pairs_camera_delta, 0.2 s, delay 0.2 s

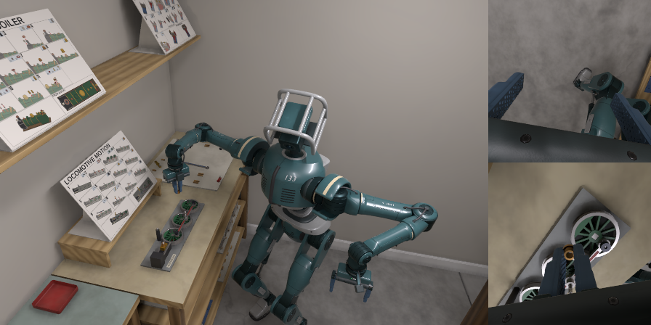R -308 127 1609, -3 84 55, 80 -31 51, 12. L 381 478 1265, -2 84 54, -94 -20 28, 110. Base. Camera 1107, 2 -84 -54

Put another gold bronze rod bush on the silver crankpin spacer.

R: position x=+35 y=+46 z=-64 rotation rx=-0.1 ry=-7.5 rz=-5.2 grip=-12
